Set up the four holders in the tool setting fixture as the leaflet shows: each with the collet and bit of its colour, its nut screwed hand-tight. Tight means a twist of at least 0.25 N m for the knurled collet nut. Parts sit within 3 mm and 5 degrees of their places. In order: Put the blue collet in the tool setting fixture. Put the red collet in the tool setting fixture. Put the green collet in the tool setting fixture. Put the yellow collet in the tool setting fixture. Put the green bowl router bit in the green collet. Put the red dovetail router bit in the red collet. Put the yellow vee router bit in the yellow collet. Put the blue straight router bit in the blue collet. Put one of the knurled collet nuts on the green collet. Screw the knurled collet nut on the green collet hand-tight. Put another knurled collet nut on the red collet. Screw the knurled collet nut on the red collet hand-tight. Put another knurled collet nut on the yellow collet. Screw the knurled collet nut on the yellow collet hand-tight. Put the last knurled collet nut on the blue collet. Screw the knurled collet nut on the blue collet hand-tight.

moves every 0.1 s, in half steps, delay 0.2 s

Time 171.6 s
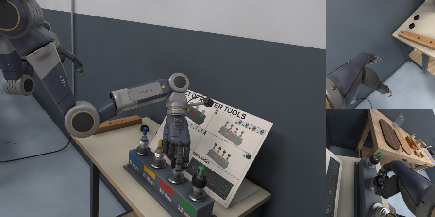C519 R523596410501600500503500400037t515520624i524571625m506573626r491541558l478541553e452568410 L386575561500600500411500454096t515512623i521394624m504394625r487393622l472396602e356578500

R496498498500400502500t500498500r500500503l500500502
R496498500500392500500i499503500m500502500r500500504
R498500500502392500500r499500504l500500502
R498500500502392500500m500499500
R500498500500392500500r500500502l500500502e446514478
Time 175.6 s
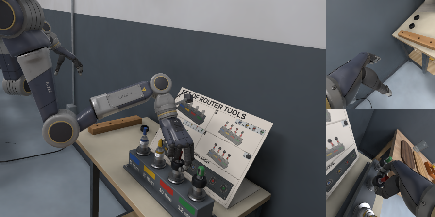C519 R523597409501600501540500408035t515521624i524570626m506571626r490542556l478542551e446571406 L386575561500600500411500454096t515512623i521394624m504394625r487393622l472396602e356578500

Rt500497500i500503500m500503500
R496498500500468502500t500496500i500504500m500502500
R496498498500418502500i500505500m500504499r500499504l500500502
R494498498500396502500l501498505
R496498500500392500500m500502500r500498507l500499503
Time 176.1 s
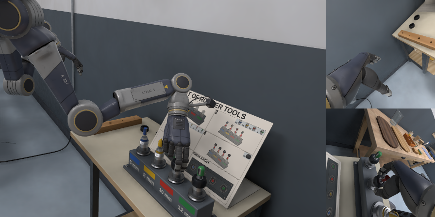C519 R524597410500600500519500402043t515517624i524575625m507576626r490542556l478542551e447571406 L386575561500600500411500454096t515512623i521394624m504394625r487393622l472396602e356578500

R498500502500392500500l501498505
R498500502500392500500r500500504l500500503
R500500500502392500500r500500502
R500500498502394500500r500500502l500500502e475504480
R498500498502396498500
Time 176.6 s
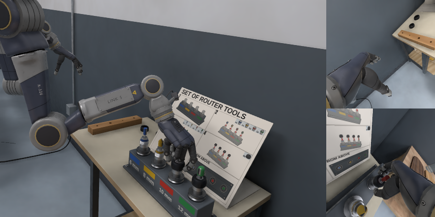C519 R523596410499600500594501465047t515516624i524578625m507578626r490541564l478540557e428577400 L386575561500600500411500454096t515512623i521394624m504394625r487393622l472396602e356578500

R498500498502394498500
R500498498502392500500r500500501
R500498498500390500500t500501501i500498500m500498500l501499501
R500500498502390500500t500505501i500495500m500494500
R498500498502392502500t500505500i500495500e581452446
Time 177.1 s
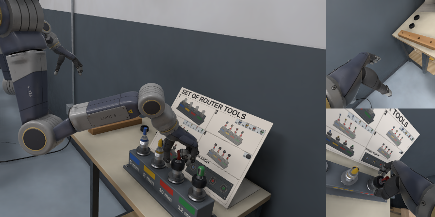C519 R523596410500600499580500560047t515516624i524578625m507578626r490540566l478540559e435574391 L386575561500600500411500454096t515512623i521394624m504394625r487393622l472396602e356578500

R498496498502424502500t500506500i500494500m500494500
Rt500500499i500495500m500494500
R496498500500526502500i500494500m500494500
R496498500500574502500t500504499i499499499m500499499
R496498500500602500500t501512498i499498499m500497498r500500498l500501499
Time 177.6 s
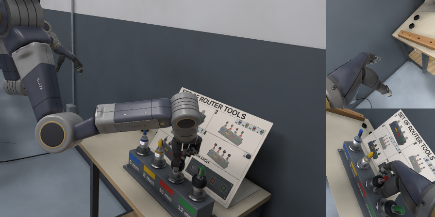C519 R523597410501600500528500596037t515518625i524571626m507571626r490540566l479539560e446567384 L386575561500600500411500454096t515512623i521394624m504394625r487393622l472396602e356578500

R498498498500608500500t501517498i499497499m499494498r500500497l501500497
R498498498500608500500t502516497i499494499m499492497l501500497
R498498500498610500500m499491497r500500497l501500497
R498498500498608500500i499493499m500490497r500500497
R498498500498604500500t501513498r500500497l500500498
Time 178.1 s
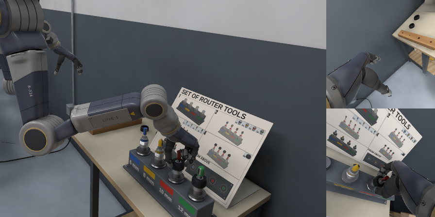C519 R523597410499600500595500530034t515522624i524570625m506572626r490540563l479539557e428577397 L386575561500600500411500454096t515512623i521394624m504394625r487393622l472396602e356578500

R498498500498604500500r500500497l500500498
R498498500498608500500e551486509
R498500500498610500500i499492498r500501497l500501498
R496498500498610500500i499493498
R496498500500608500500t501506499i500497499m500495499r500500499
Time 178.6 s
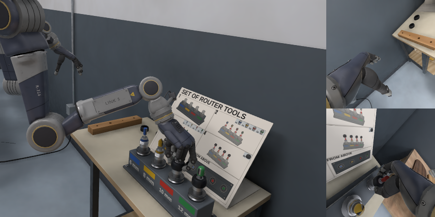C519 R523597410500600500576500435034t515522624i524570626m507572626r490540559l479539554e436575402 L386575561500600500411500454096t515512623i521394624m504394625r487393622l472396602e356578500

R496498500500608502500t499500500i500501500m500501500r500499502l500499501
R496498502500580502500t500499500i500502500m500502500
R496498502500536500500t500497500i500503500m500503500r500500501
R496498500500480500500t500496500i499503500m500503500
R498498498500428500500t500495500i499506500m500504499r500500502l501500502e454530465
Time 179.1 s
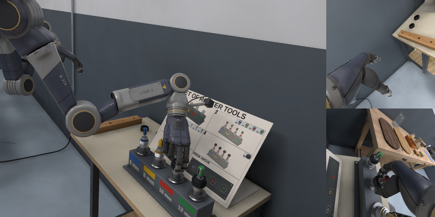C519 R523597410500600500500500400038t515521624i524573626m507575626r490540560l478539554e453567410 L386575561500600500411500454096t515512623i521394624m504394625r487393622l472396602e356578500

R498498498500398500500t500497500m499503499r500501504
R496498500500392500500i500502500m499501499
R498500500500392500500r500501503l500500502
R500500500500390500500r500500502
R498498500502392500500r500500502l500500502
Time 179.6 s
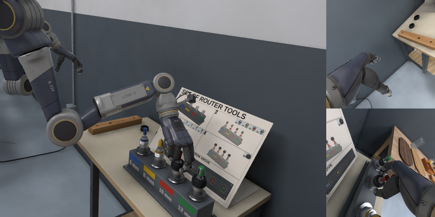C519 R523597410499600500569500427048t515516624i523578625m506578625r490541563l479539556e435576401 L386575561500600500411500454096t515512623i521394624m504394625r487393622l472396602e356578500

R498498500502396498500l500500502
R500498498502396498500r500500501e490498477
R500498498502394498500l500500502
R500498496502392500500
R500500498502390500500
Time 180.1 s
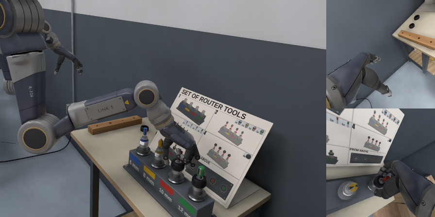C519 R523597410500600499598501519047t515515624i524578626m506578625r490541566l478539559e429577396 L386575561500600500411500454096t515512623i521394624m504394625r487393622l472396602e356578500

R500498498502390500500t500505500i500495500m500495500
R498498498502390500500
R498496498502416500500t500505500i500495500m500495500
R498496500502460502500t500499500i500495500m500495500
R498496500t499499500i500495500m500496500
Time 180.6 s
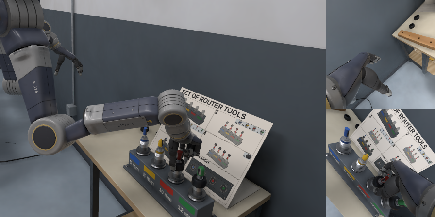C519 R523597410501600499536500593040t515519625i524574626m506574625r490540566l478539560e445568385 L386575561500600500411500454096t515512623i521394624m504394625r487393622l472396602e356578500

Ri500494500m500495500
Rt500505500i500499500m500499500
R498498498500524500500t501511499i500497499m500498499r500500498l501500498
R498500498500568500500t501516497i499494498m500496498r500500497l501500497
R496500500500598500500t501515497i499493498m500494498e426544535
